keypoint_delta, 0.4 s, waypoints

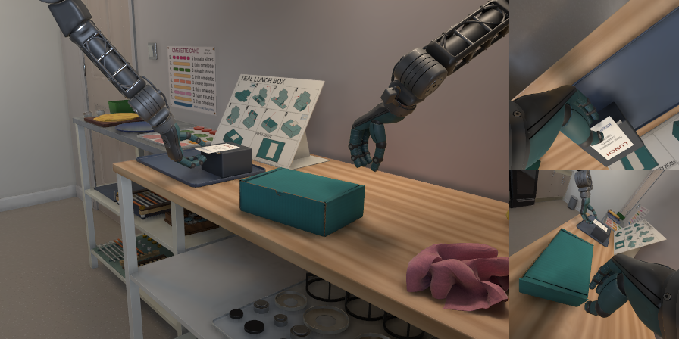R 242 257 987, 0 100 0, -55 0 83, 25, tips 15 27 125, 21 66 125, 4 67 125, -12 67 122. L -160 309 1336, 77 26 58, 21 -97 16, 24, tips 15 -27 125, 21 -66 126, 4 -66 126, -12 -67 122. Base. Camera 1250, 0 27 96, 100 0 0

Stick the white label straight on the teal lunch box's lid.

R500500500498500504502500496t500500500i500500500m500500500r500500500 L507500505501496501499504499t500500500i500500500m500500500r500500500 B500500500
